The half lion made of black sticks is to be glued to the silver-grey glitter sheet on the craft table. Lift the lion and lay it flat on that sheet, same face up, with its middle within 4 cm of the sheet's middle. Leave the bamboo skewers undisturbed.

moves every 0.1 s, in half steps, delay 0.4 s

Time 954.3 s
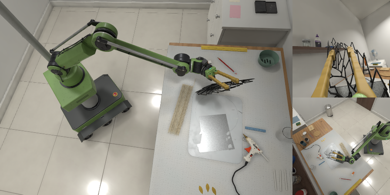C566 R575704349542449425412499452043e418682415

R478504450500522500500
R482506462502520499500
R485506467502514499500
R493514472504508500500
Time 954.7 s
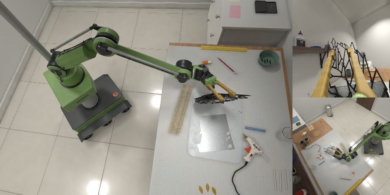C566 R568705333528450418405499468043e419685410

R500524472510502501500
R507532464516500504500
R508538451521500504500
R512546445526500505500
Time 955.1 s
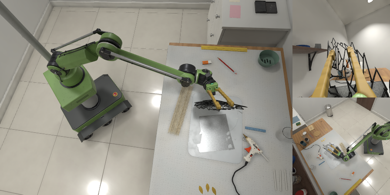C566 R564706324517450415402499481043e422691406

R512552442529498506500
R509556439532498507500
R509560439532500507500
R512564445532500507500
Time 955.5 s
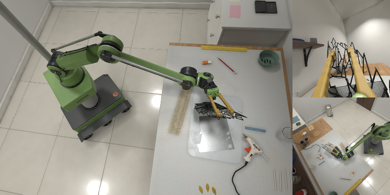C566 R565713316516459410402499483043e423694404

R511568447532498507500
R507568452534498506500
R507574457534498506500
R508578463532500507500
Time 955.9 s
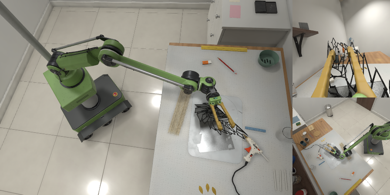C566 R568726303517481403402499483043e424697400

R507578464532500507500
R505582469532500507500
R504582475534498506500
R503578482531498505500
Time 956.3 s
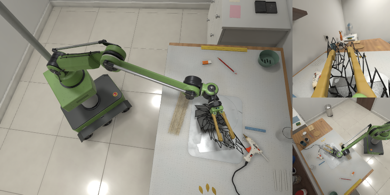C566 R570742293518505402402499482043e425703396

R500572484528500504500
R500562488524500505500
R499548494518498503500
R499532498513498502500
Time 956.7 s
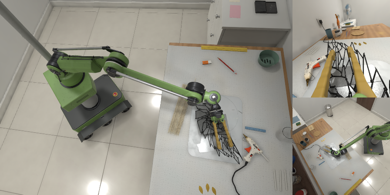C566 R572762285517531407402499482043e428714390

R499520498508500502500
R499510498
hold
R497498499
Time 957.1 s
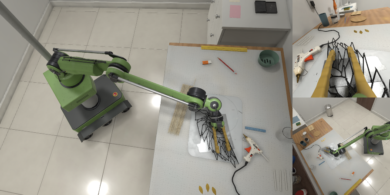C566 R572774283516545412402499481043e428719388

hold
hold
hold
hold
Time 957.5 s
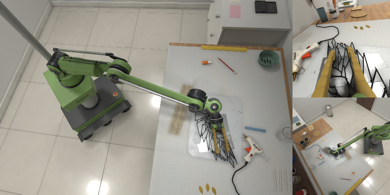C566 R572777283516548414402499481043e429721387

R499502498
R499504498
R497504499
R497502499
R499502498
R499504498
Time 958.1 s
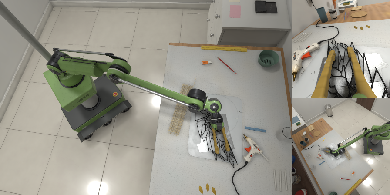C566 R572777283516548414402499481043e429721387

R497504499
R497498499
hold
hold
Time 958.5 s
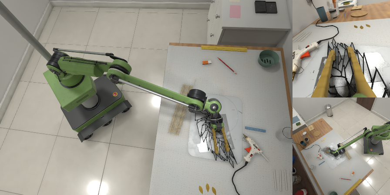C566 R572778283516548414402499481043e429722387

hold
hold
hold
R499498498500500500510
